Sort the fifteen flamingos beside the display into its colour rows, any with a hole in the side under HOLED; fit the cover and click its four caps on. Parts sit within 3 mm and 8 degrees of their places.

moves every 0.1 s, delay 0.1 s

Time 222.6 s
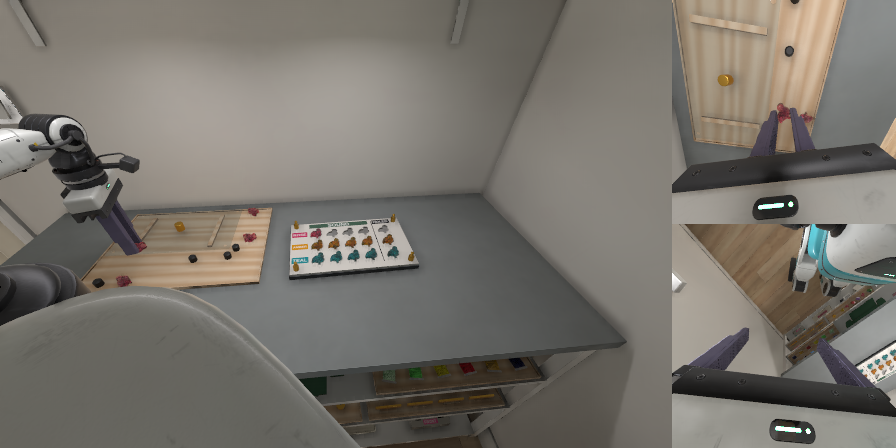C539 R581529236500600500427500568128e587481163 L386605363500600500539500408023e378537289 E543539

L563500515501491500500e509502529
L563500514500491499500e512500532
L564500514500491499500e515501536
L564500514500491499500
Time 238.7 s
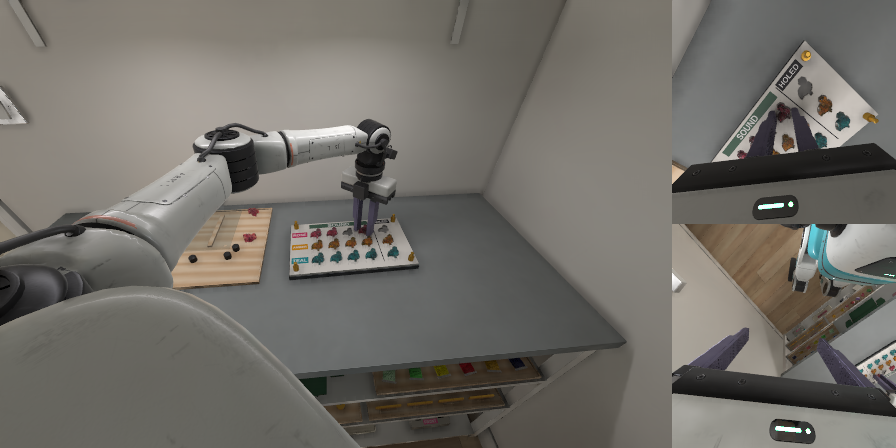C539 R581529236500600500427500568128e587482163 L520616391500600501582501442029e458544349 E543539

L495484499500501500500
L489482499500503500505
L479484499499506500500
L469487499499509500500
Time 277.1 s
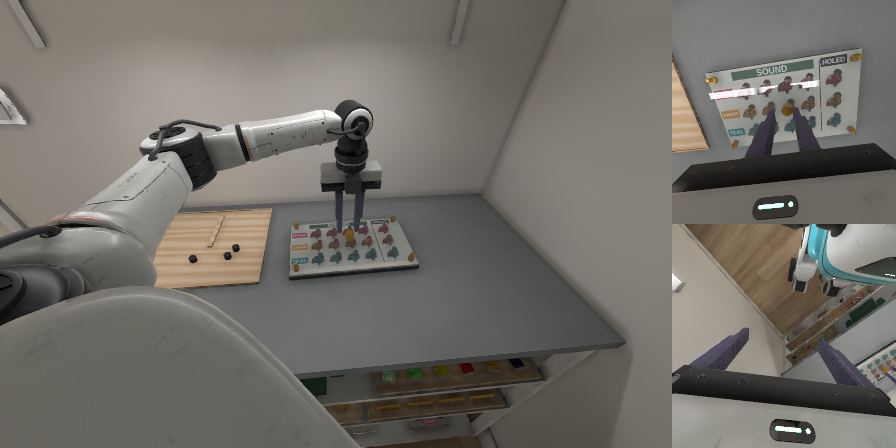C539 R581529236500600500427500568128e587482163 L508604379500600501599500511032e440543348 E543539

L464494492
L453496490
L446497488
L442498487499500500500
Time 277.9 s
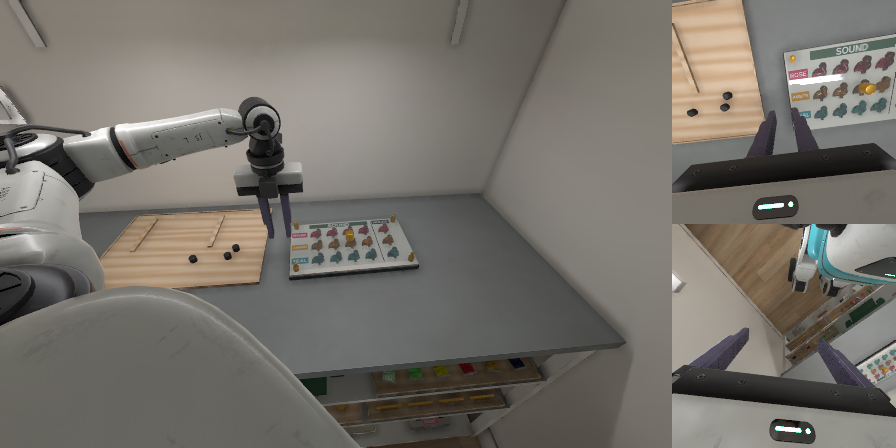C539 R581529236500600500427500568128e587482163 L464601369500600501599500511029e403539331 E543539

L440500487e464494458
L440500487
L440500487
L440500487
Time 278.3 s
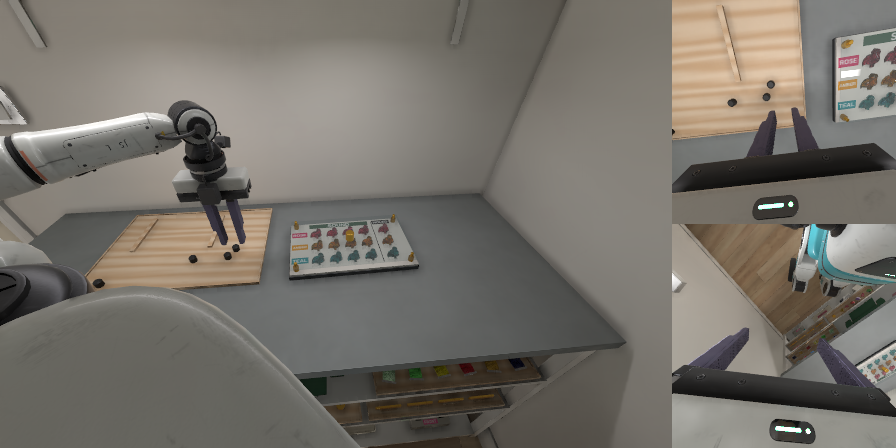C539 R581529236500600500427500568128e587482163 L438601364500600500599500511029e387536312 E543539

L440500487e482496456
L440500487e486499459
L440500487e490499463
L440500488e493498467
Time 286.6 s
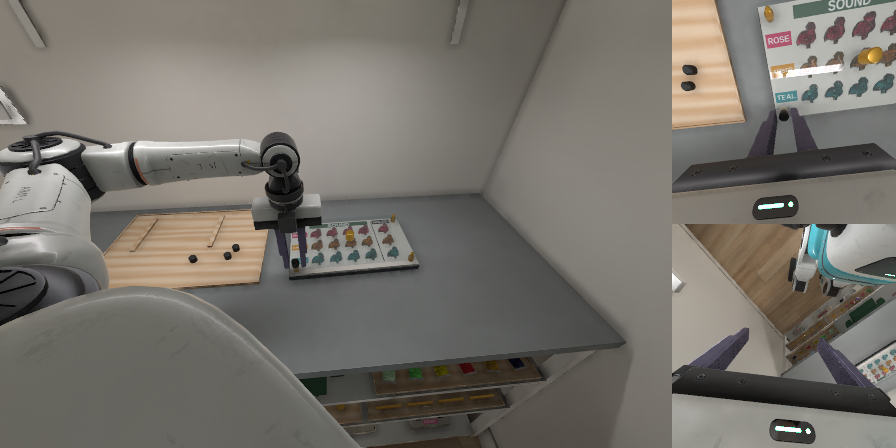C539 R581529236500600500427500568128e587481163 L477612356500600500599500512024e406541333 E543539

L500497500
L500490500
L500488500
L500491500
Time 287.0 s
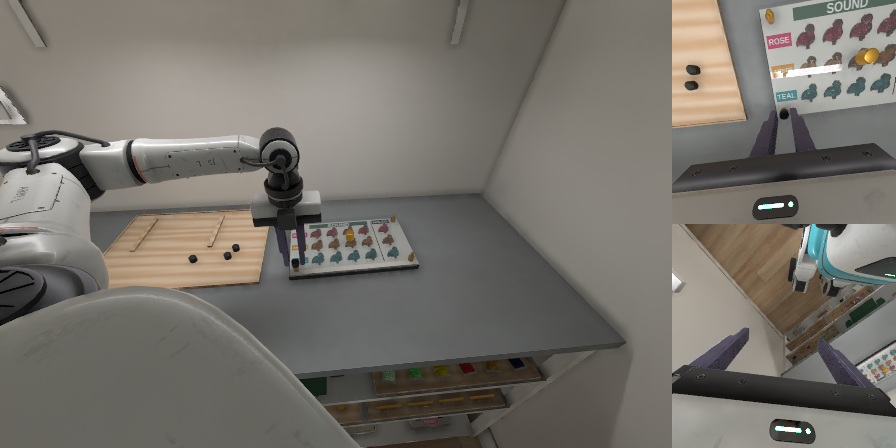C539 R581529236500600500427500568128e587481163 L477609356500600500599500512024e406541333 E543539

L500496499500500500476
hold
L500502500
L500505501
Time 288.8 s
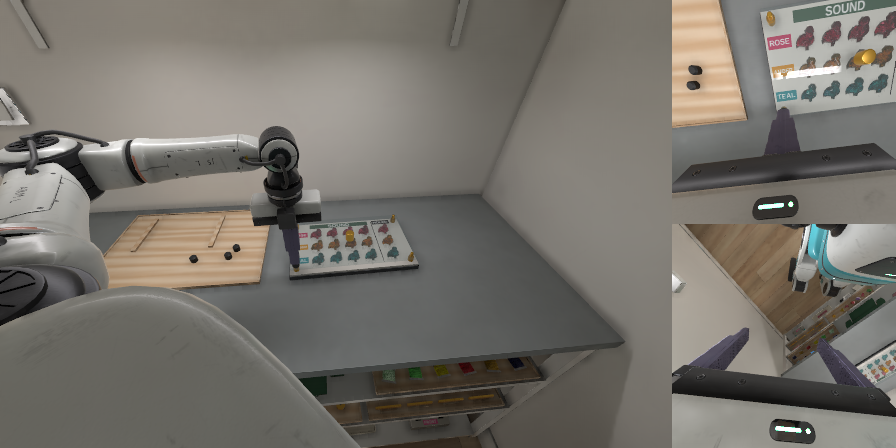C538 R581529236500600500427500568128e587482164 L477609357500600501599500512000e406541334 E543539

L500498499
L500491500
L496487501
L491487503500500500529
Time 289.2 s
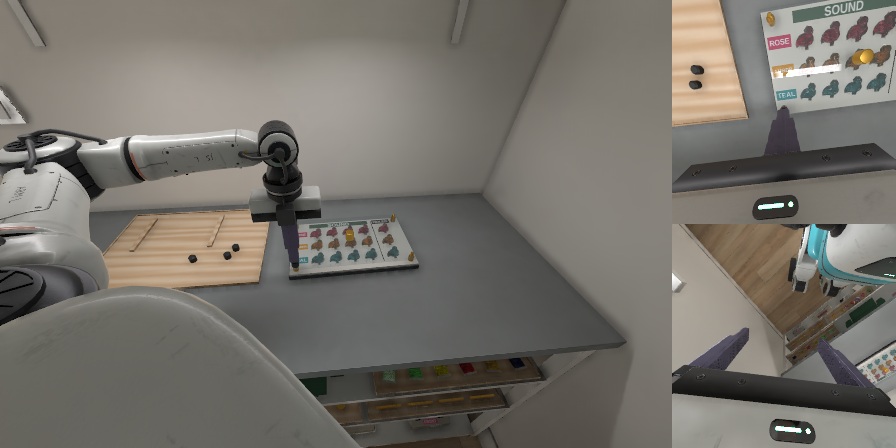C539 R581529236500600500427500568128e587481163 L477606356500600500599500512000e406541333 E543539

L482489505
L474491508
L464493511
L456496513
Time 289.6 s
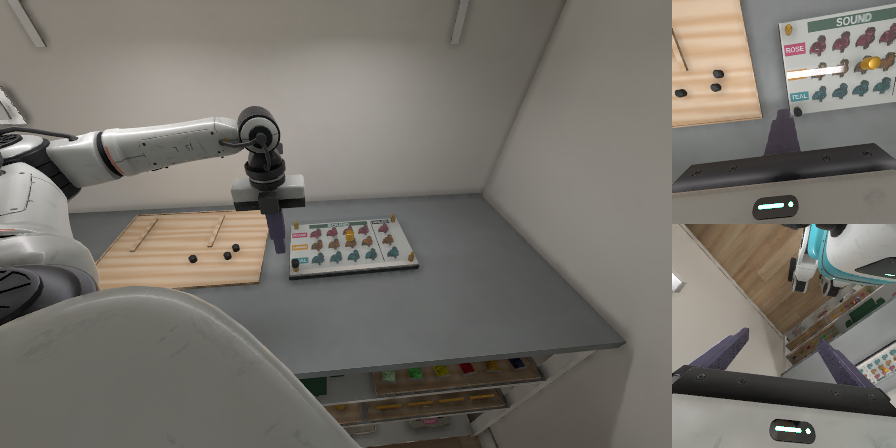C539 R581529236500600500427500568128e587481163 L468602359500600500599500512006e401539329 E543539

L452499514e475496474
L451501514
L453505514
L457511512
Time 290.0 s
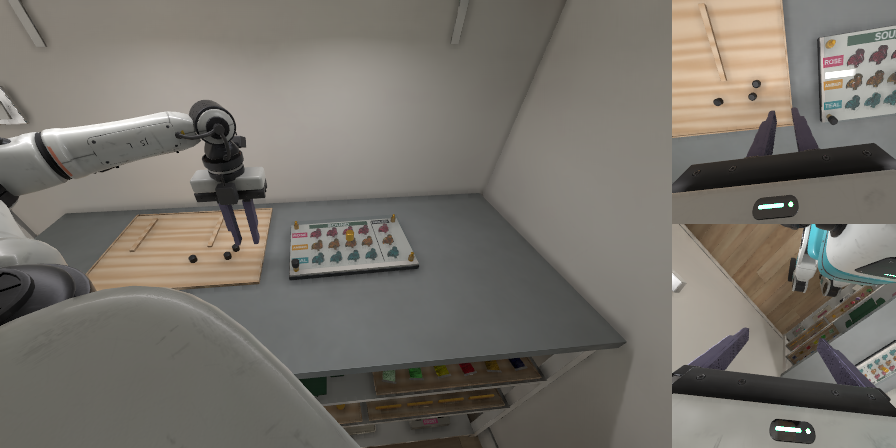C539 R581529236500600500427500568128e587481163 L447601365500600500599500512029e391537317 E543539

L466518510
L475523507
L483523505
L489520503
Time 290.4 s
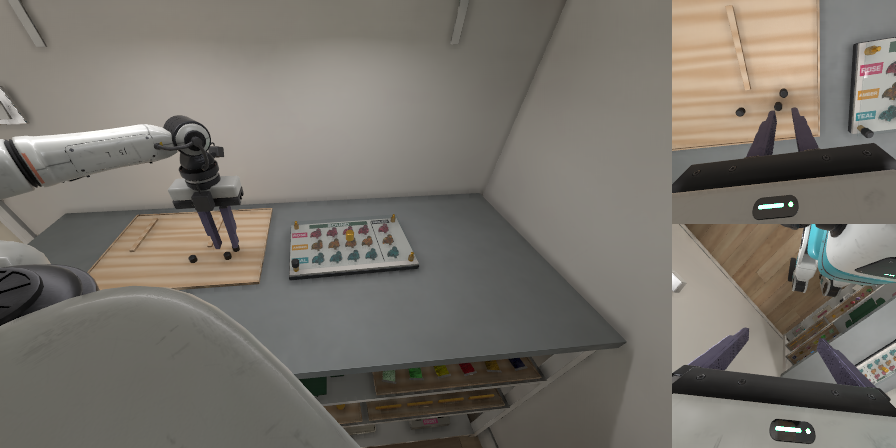C539 R581529236500600500427500568128e587481163 L433609369500600500599500512029e387535311 E543539

L494513502
L497507501
hold
L500501500
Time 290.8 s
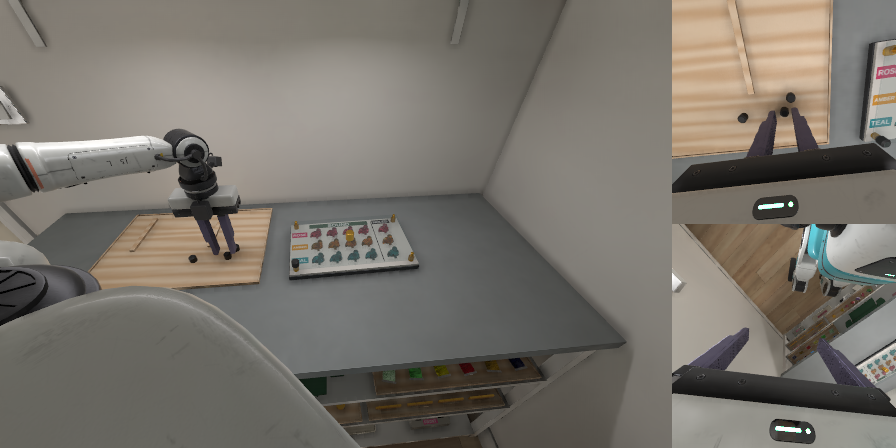C539 R581529236500600500427500568128e587481163 L431614369500600500599500512029e386534311 E543539

hold
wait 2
L501502500e500505501
L501505500e499504499
L501510500
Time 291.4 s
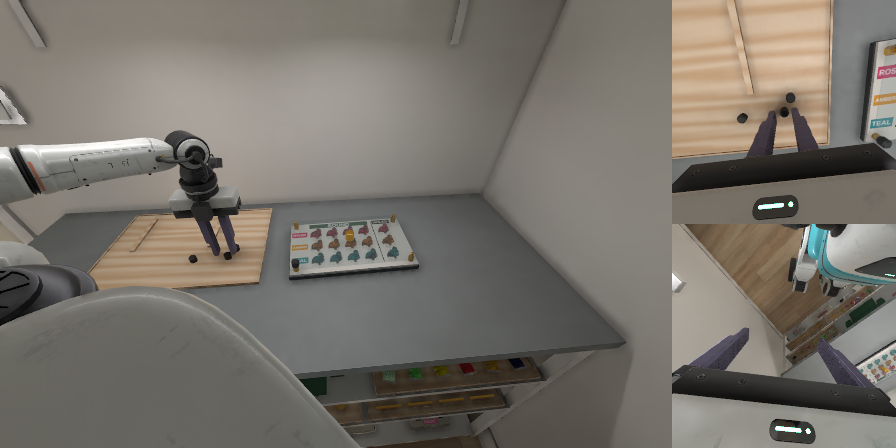C539 R581529236500600500427500568128e587482163 L431615370500600500599500512029e386535311 E543539

L500513500
L500509500
L500504500
hold
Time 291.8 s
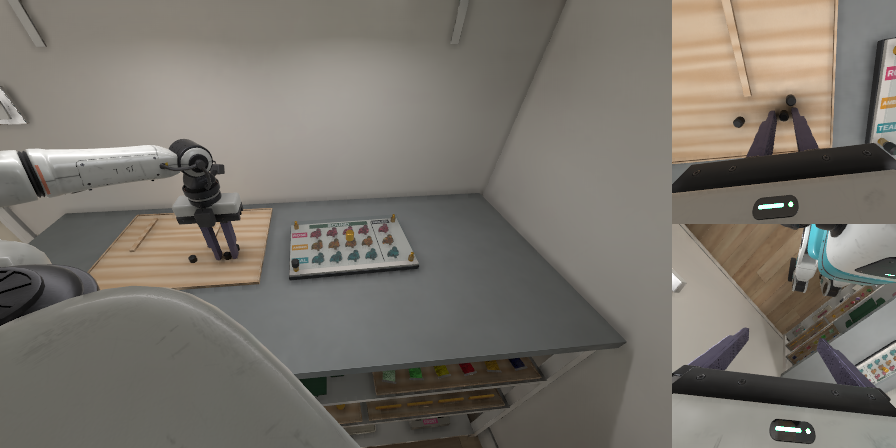C539 R581529236500600500427500568128e587481163 L431619370500600500599500512029e387535311 E543539

hold
L500500500500500500471
hold
hold
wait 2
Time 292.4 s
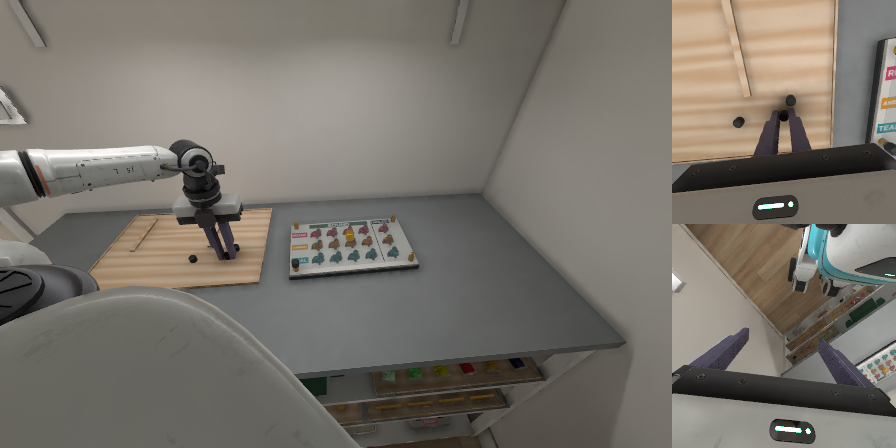C539 R581529236500600500427500568128e587481163 L431619370500600500599500512017e387535311 E543539

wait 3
L500498500
L500494500
L500488500
L501483500
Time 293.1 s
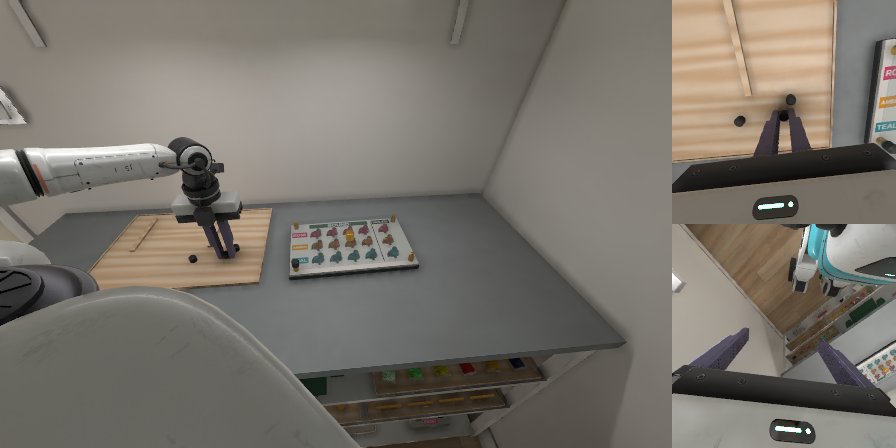C539 R581529236500600500427500568128e587481163 L431618370500600500599500512016e387535311 E543539

L505477499
L511473499
L520474499500500500500
L530478499
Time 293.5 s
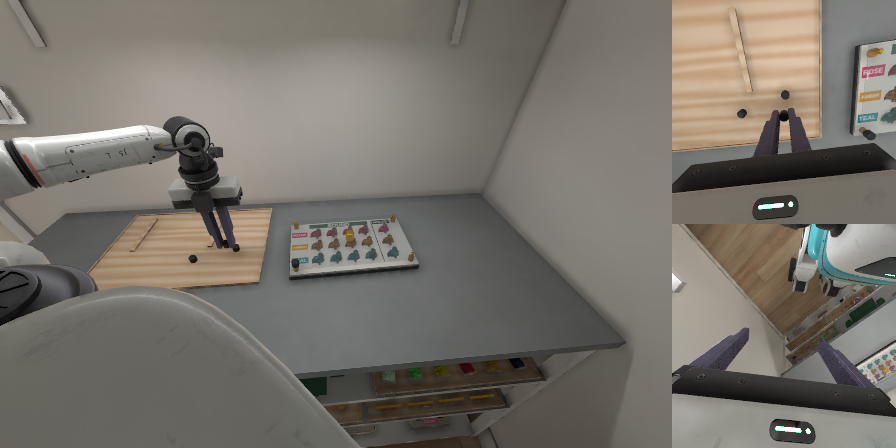C539 R581529236500600500427500568128e587481163 L434607369500600500599500512016e387535311 E543539

L541484499
L550490498
L555495498
L557499498
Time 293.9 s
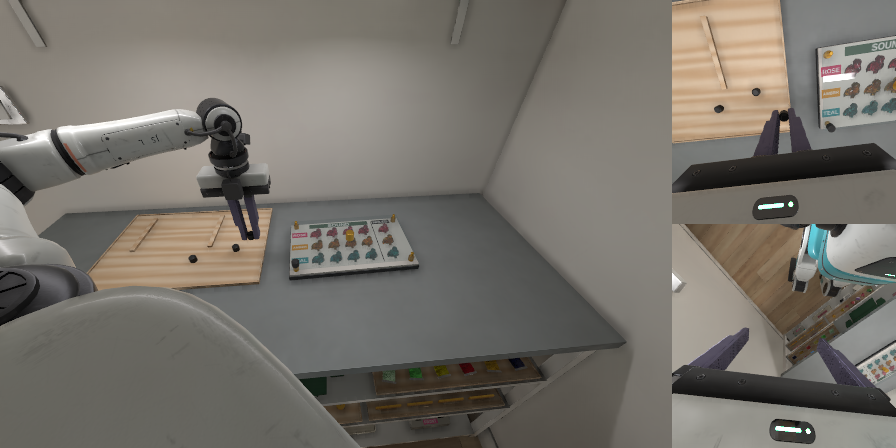C539 R581529236500600500427500568128e587481163 L453601368499600500599501512016e393537320 E543539

L558501497
L559500497
L559500498e542504530
L558500498e544502526
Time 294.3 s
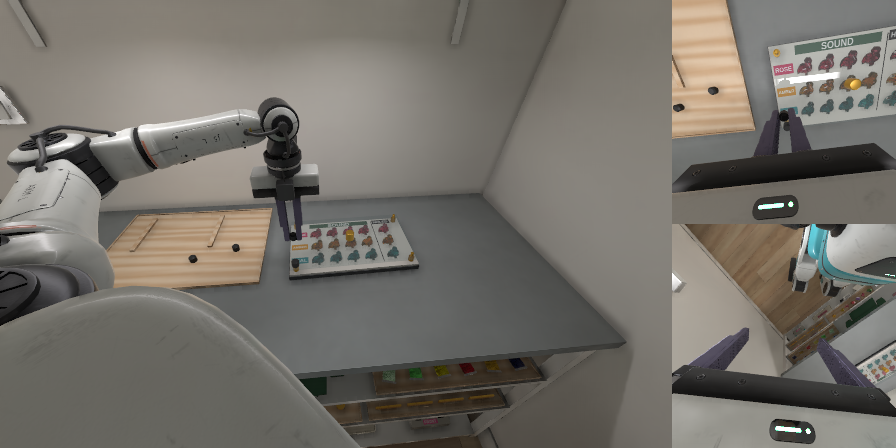C539 R581529236500600500427500568128e587481163 L479601367499600500599501512016e409541335 E543539

L558500498e547502523
L558500497
L559500498
L558500498
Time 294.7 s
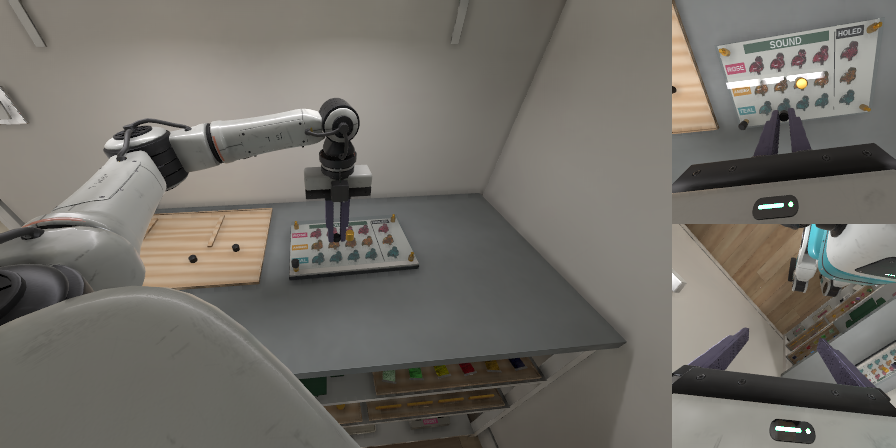C539 R581529236500600500427500568128e587481163 L505601366499600500599501512016e430542346 E543539

L558500497
L557500497
L553503498
L548506498
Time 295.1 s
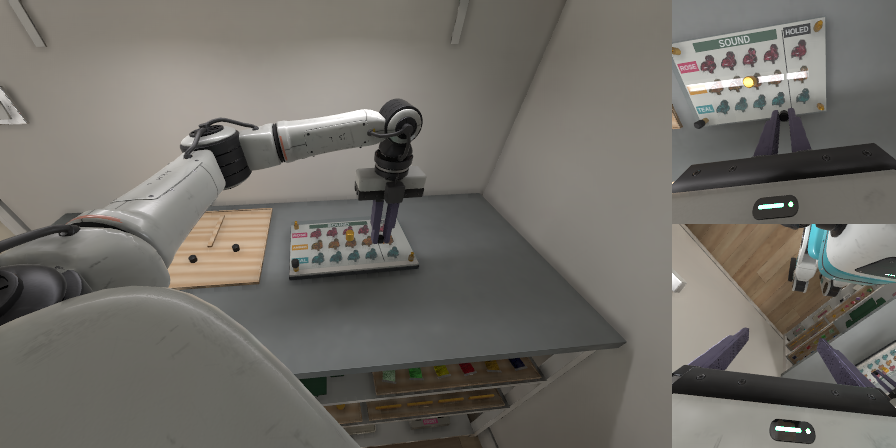C539 R581529236500600500427500568128e587481163 L530601365499600500599501512016e455543349 E543539

L538509499
L529510499
L519511500
L512510500
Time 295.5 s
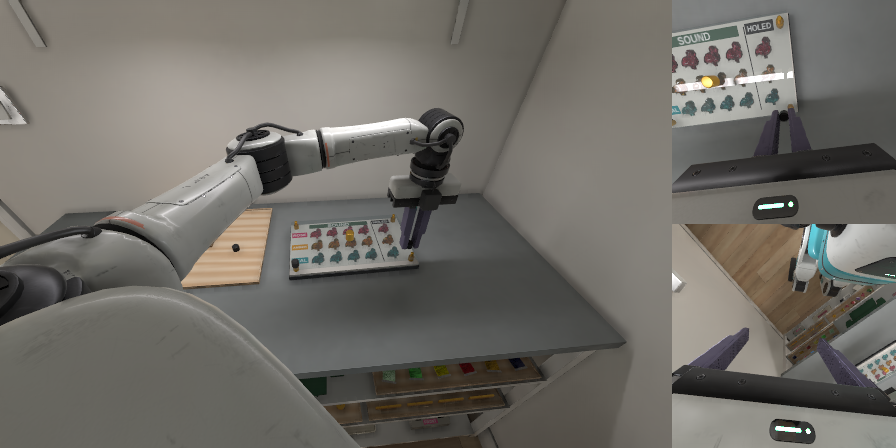C539 R581529236500600500427500568128e587481163 L545605364499600500599501512016e472544347 E543539

L506507500
L503504500
hold
hold
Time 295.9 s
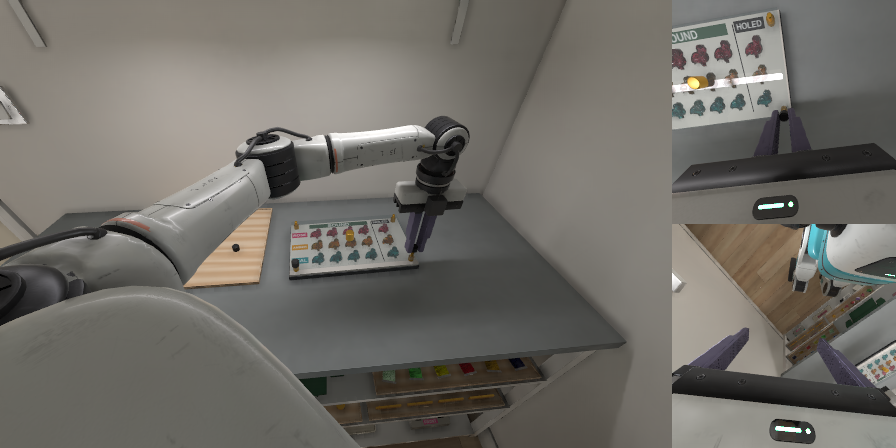C539 R581529236500600500427500568128e587481163 L548607364500600500599500512016e475545346 E543539

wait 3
L500503500
L499506500
L499507500
L500507500
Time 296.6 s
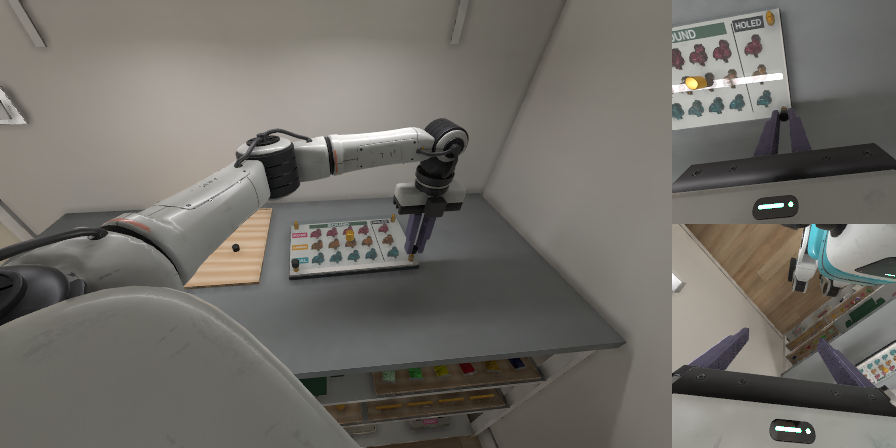C539 R581529236500600500427500568128e587481163 L548609364500600500599500512016e475545346 E543539

L500506500
L500505500
hold
L500501500
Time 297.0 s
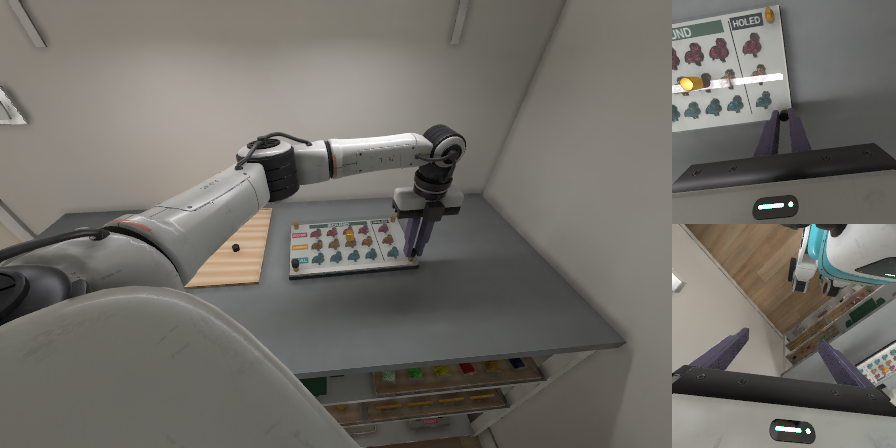C539 R581529236500600500427500568128e587481163 L548611364500600500599500512016e475547346 E543539

hold
hold
L500500500500500500510
L500500500500500500508
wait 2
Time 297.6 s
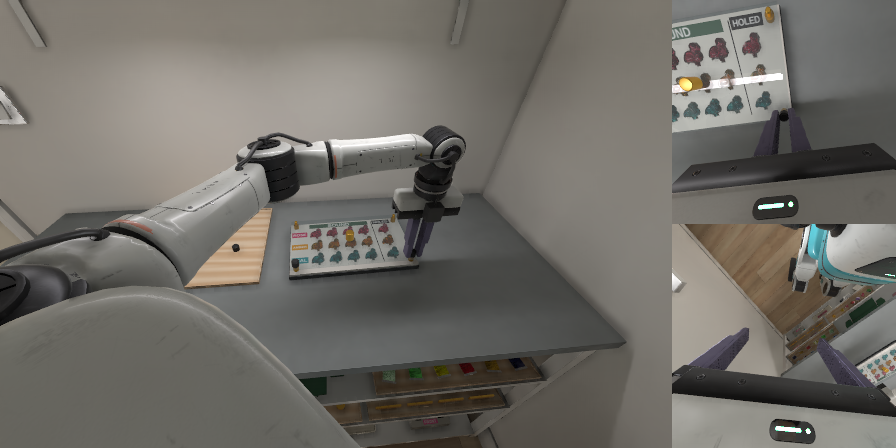C539 R581529236500600500427500568128e587481163 L548611364500600500599500512016e475547346 E543539

L500499500
L500493500
L500487500
L500489499
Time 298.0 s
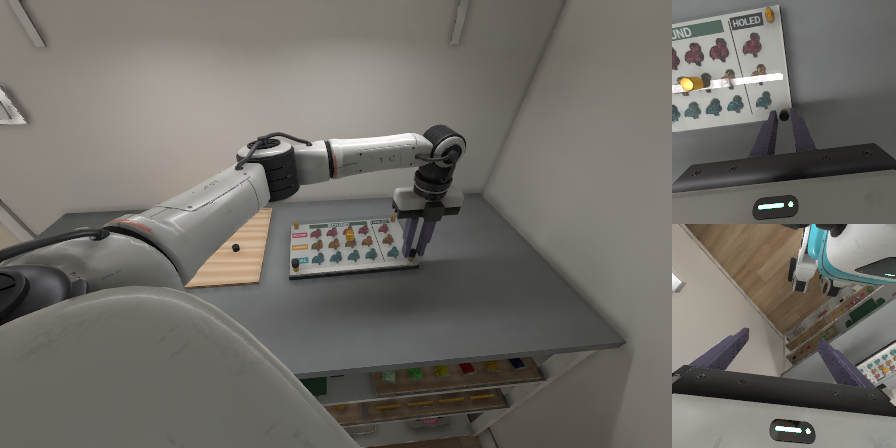C539 R581529236500600500427500568128e587481163 L548610364500600500599500512024e475546346 E543539

L500494499500500500475
hold
L500501500
L500503500
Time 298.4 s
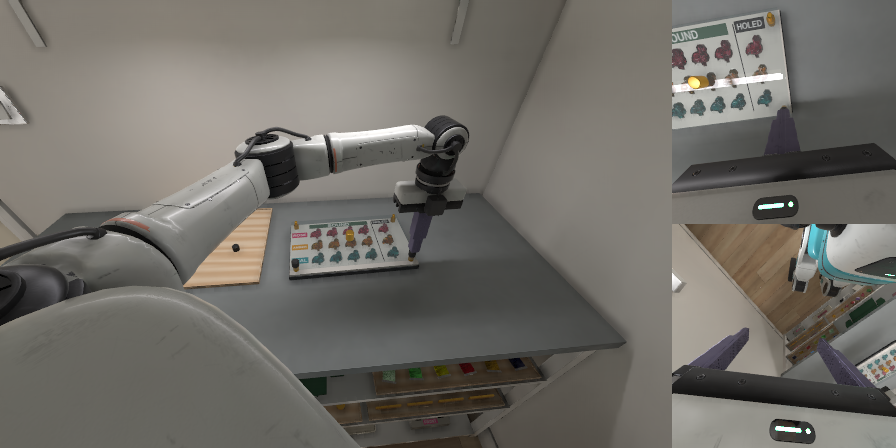C539 R581529236500600500427500568128e587481163 L548607364500600500599500512000e475545346 E543539

L500505500
hold
hold
L500502500
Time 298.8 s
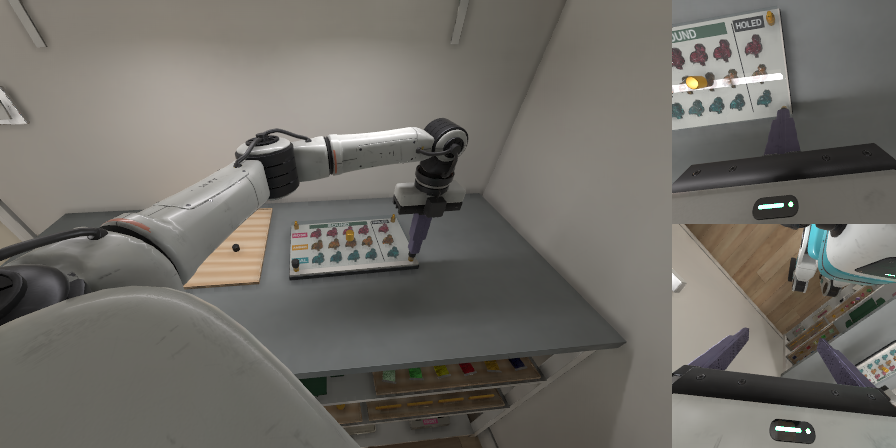C539 R581529236500600500427500568128e587481163 L548608364500600500599500512000e475545346 E543539

hold
L500504500
L500507500
L500510500
L500513500
L499515500
L499517500
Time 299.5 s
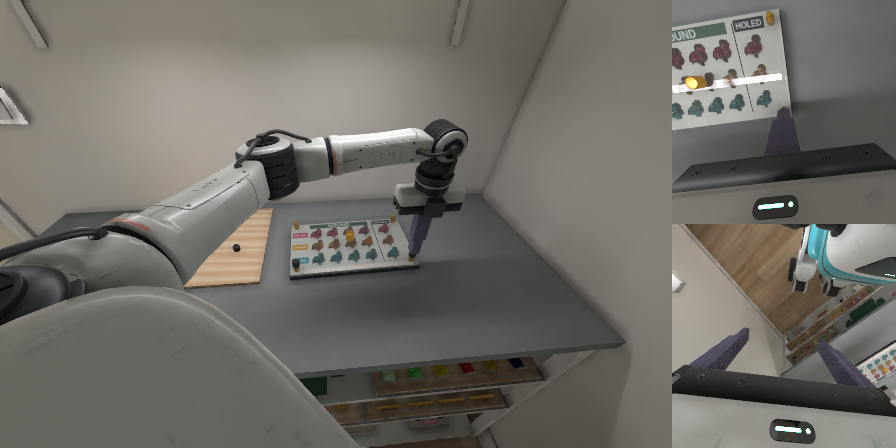C539 R581529236500600500427500568128e587482164 L548608365501600501599499512000e475546347 E543539

hold
hold
L499510500
L500504500
L500498500
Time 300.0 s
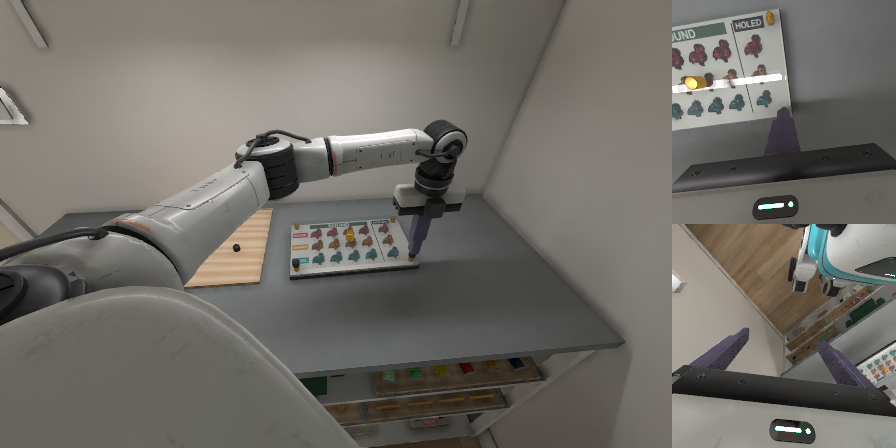C539 R581529236500600500427500568128e587482164 L548609365500600501599499512000e475546347 E543539

L499491500
L495486500
L488486500500500500529
L478489500
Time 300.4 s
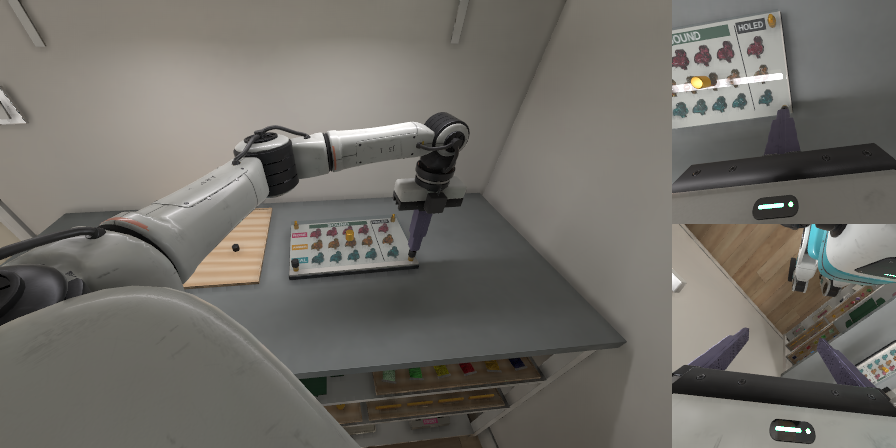C539 R581529236500600500427500568128e587481163 L547605364500600500599500512000e474544347 E543539

L468491501
L457494501
L448496501
L442498501
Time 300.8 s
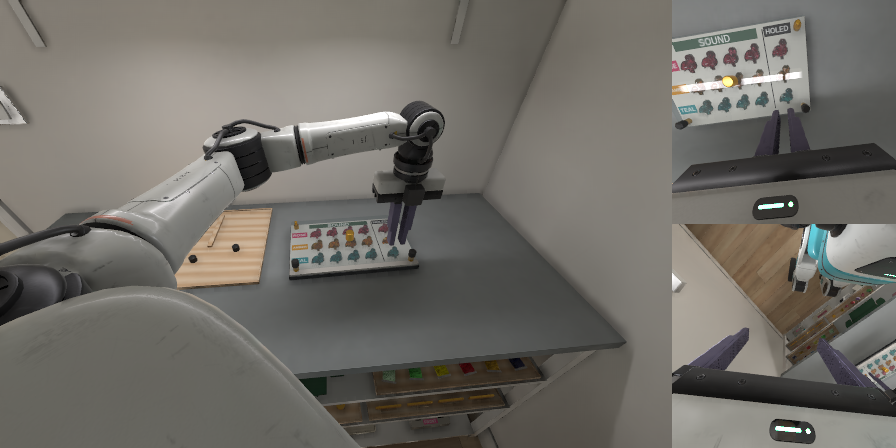C539 R581529236500600500427500568128e587481163 L533601365500600501599500512025e460543349 E543539

L439500501
L437501501
L437500501
L438500501
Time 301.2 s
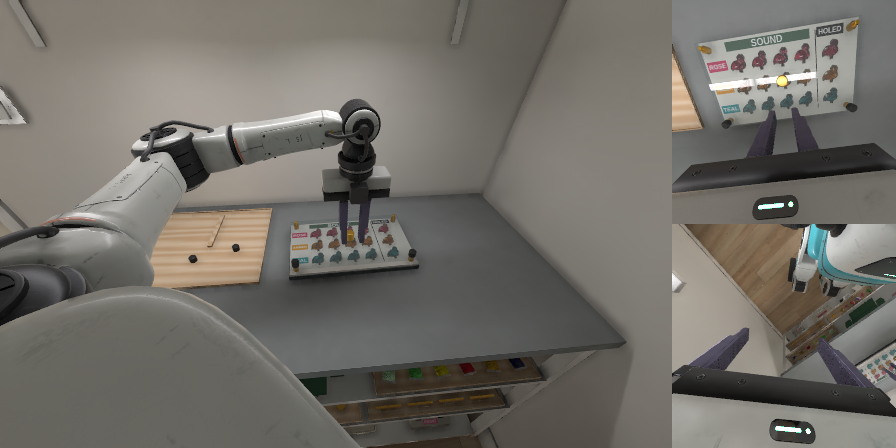C539 R581529236500600500427500568128e587482163 L507601365500600501599500512029e434543347 E543539

L438500501
L438500501
L438501501
L438500501
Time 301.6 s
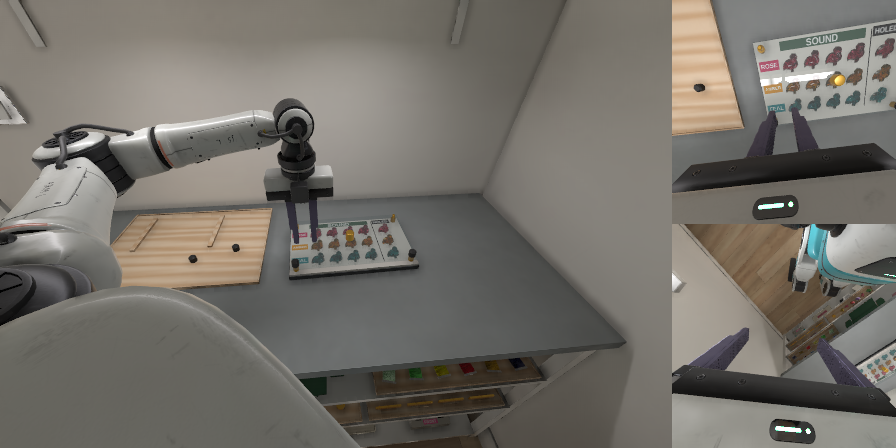C539 R581529236500600500427500568128e587482163 L480601365500600501599500512029e411541336 E543539

L438500501
L438500501
L438500501e469493461
L438500502e474496462
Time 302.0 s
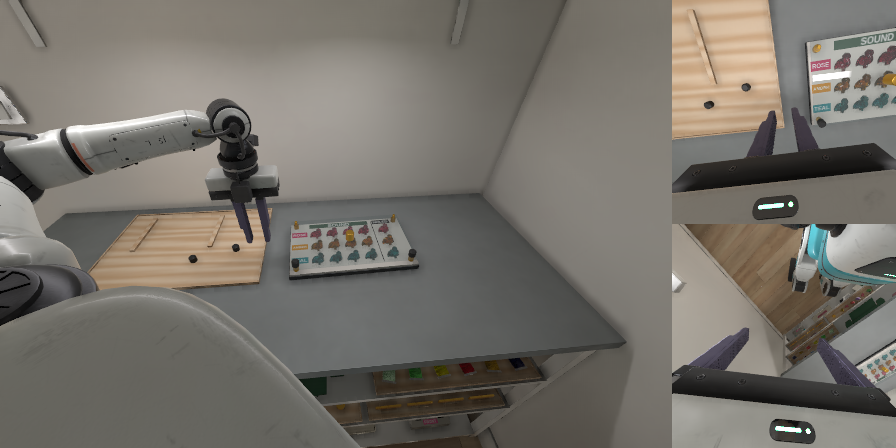C539 R581529236500600500427500568128e587481163 L453601366500600500599500512029e393536320 E543539

L439501502e479498465
L444506501
L450511501
L459518501
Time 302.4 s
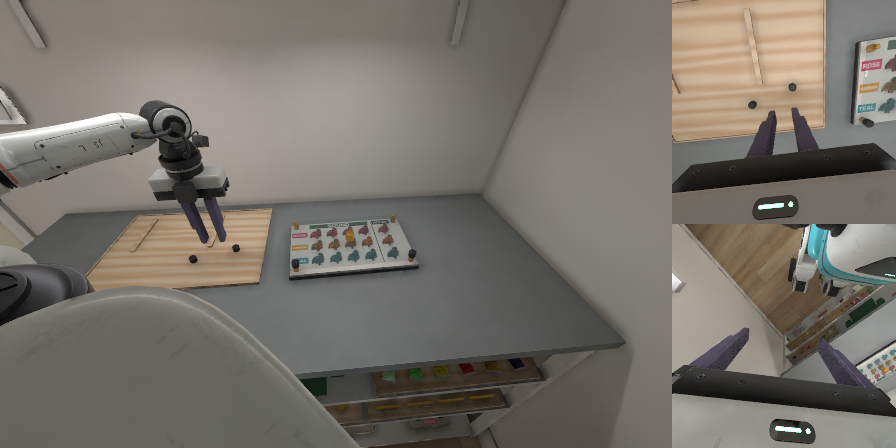C539 R581529236500600500427500568128e587482163 L426602366500600500599500512029e383535305 E543539

L469522501
L479522500
L487520500
L493514500
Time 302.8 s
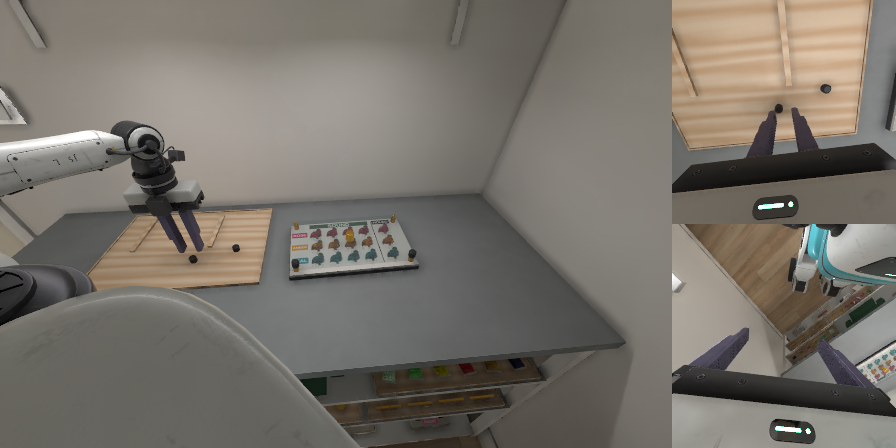C539 R581529236500600500427500568128e587482163 L412611366500600500599500512029e381534299 E543539

L497507500
L499503500
hold
hold
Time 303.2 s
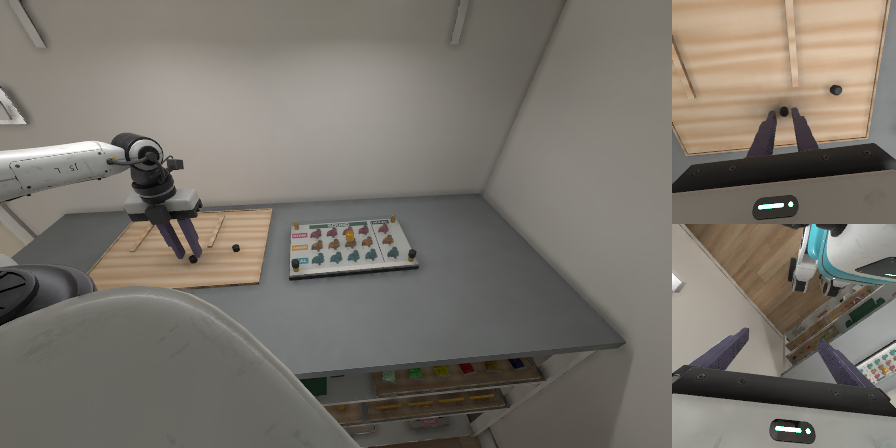C539 R581529236500600500427500568128e587482163 L410615367500600500599500512029e381534299 E543539

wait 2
L500502500500500499500
L500505501
L500509501
L501512500e501503503
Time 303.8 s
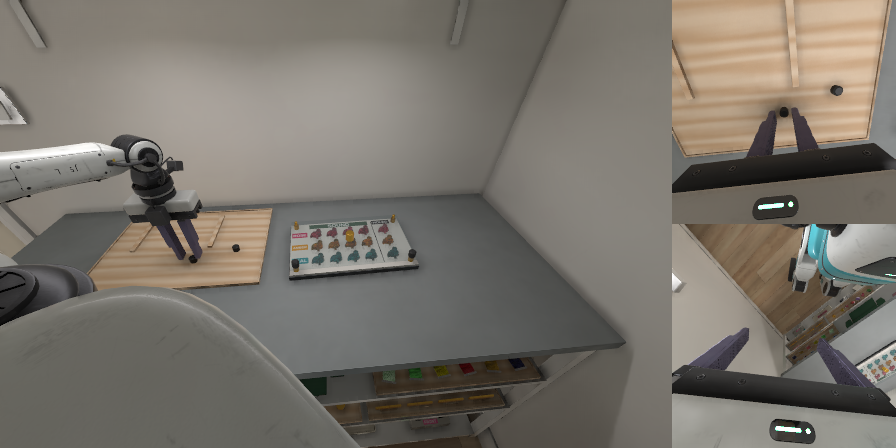C539 R581529236500600500427500568128e587482163 L410616367500600500599499512029e381534299 E543539

L500509500e500505501
L500504500
hold
L500501500
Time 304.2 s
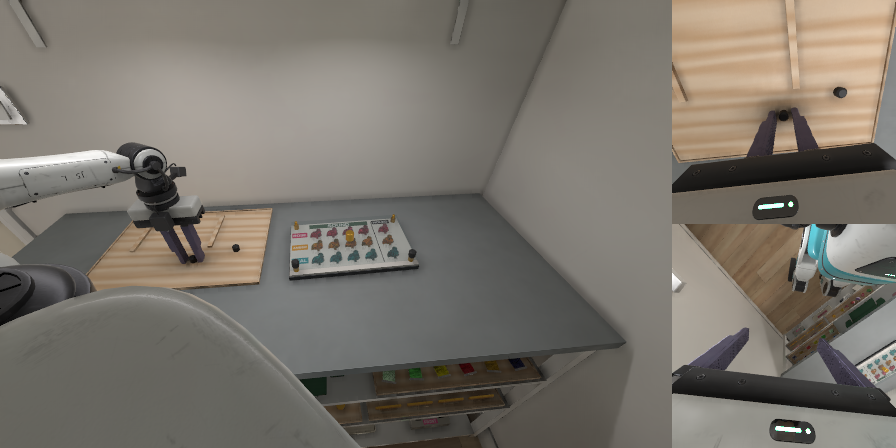C539 R581529236500600500427500568128e587482163 L410619367500600500599499512029e381535299 E543539

L499500500500500500471
L500500500
L500500500
hold
hold
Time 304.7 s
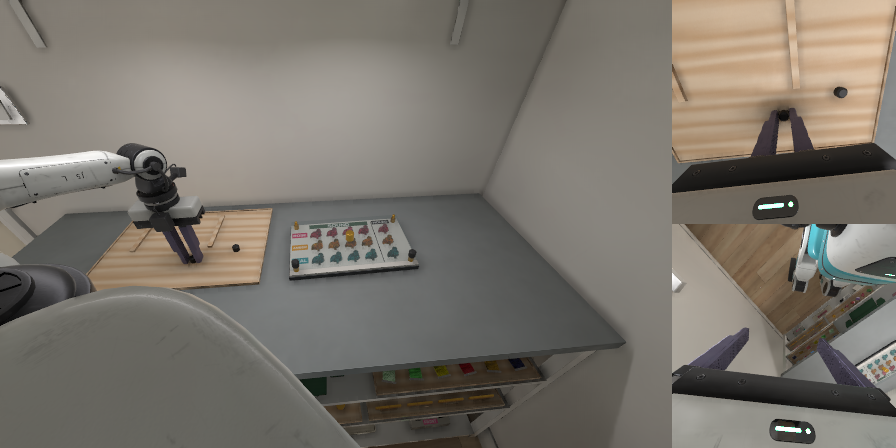C539 R581529236500600500427500568128e587482163 L410620367500600500599499512017e381535299 E543539

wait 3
L500497500
L500494500
L500488500
L501483500
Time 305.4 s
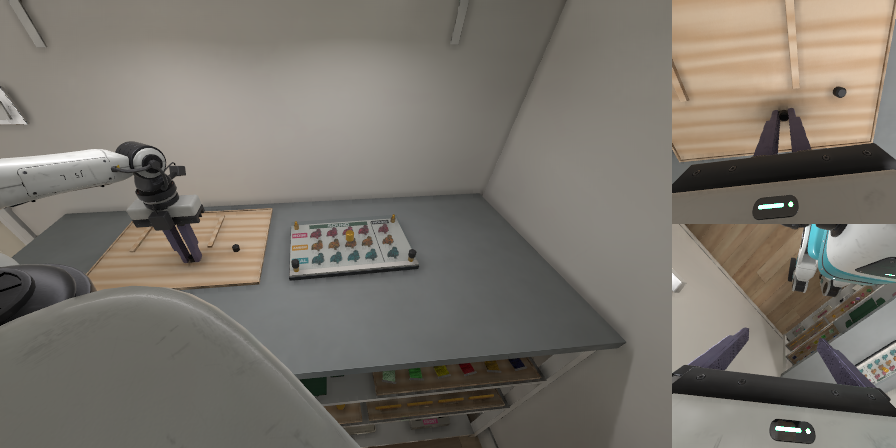C539 R581529236500600500427500568128e587482163 L410618367501600500599499512017e381535299 E543539

L505477502
L510473504
L520474509
L529478513
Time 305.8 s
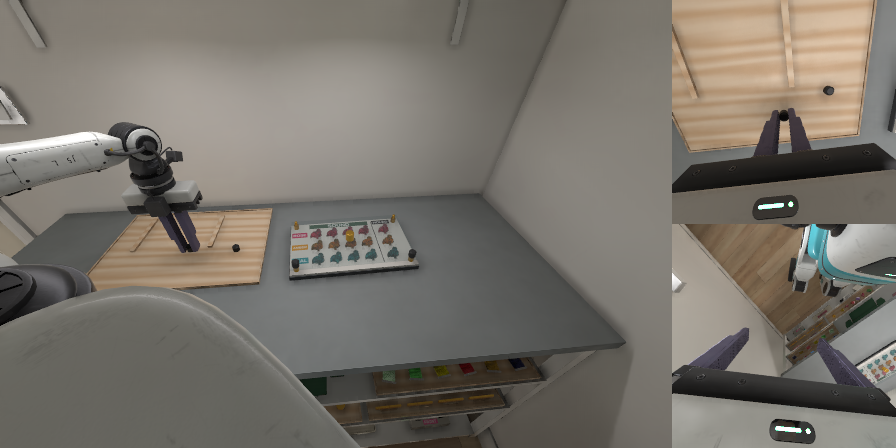C539 R581529236500600500427500568128e587482163 L412609368501600500599499512017e381534299 E543539

L539485518
L547490521
L553495524
L555499525
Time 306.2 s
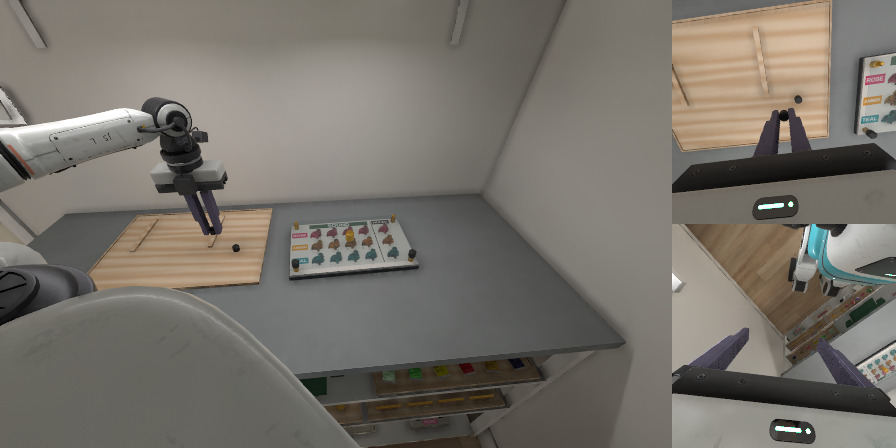C539 R581529236500600500427500568128e587482163 L428601375500600500599500512017e387535312 E543539

L556501525
L556501525
L551502523
L545505521e536506528
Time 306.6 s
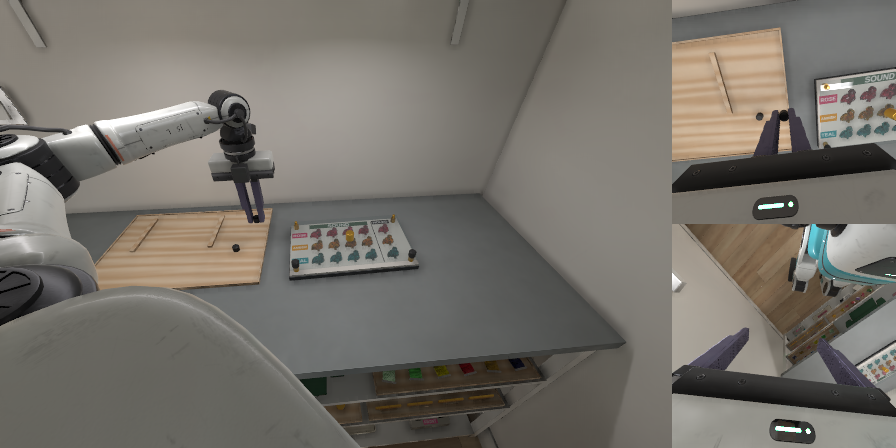C539 R581529236500600500427500568128e587482163 L453601386500600499599500512017e403539330 E543539

L536508517e530504520
L528511513e523502514
L519511508
L512509505
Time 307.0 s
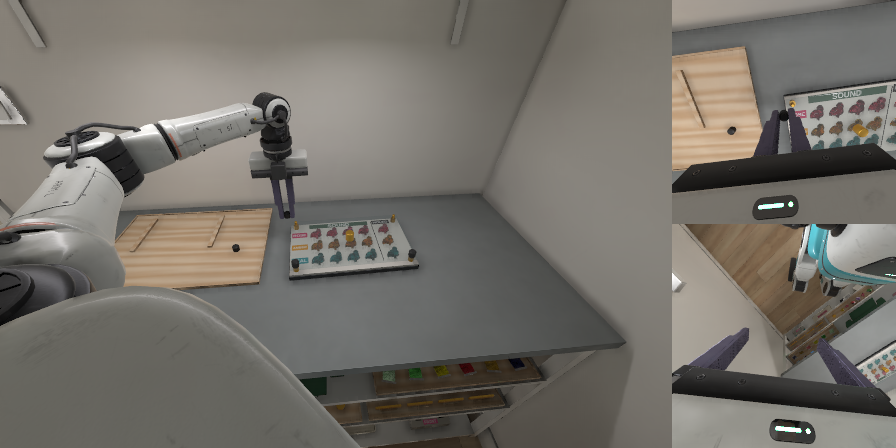C539 R581529236500600500427500568128e587482163 L469604393500600500599500512017e417542340 E543539

L506507503
L502504502
hold
hold
